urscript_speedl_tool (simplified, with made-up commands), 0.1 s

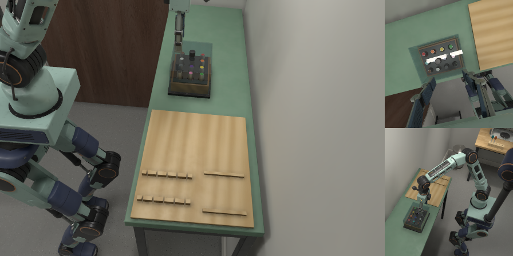R -3 583 895, 1 100 0, -6 0 -100, 80. Camera 779, 5 76 65, 100 -7 0

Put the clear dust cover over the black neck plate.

speedl(in_tool([-0.146, 0.089, -0.012, 0.00, 0.00, 0.00]), a=5)
rq_move(108)
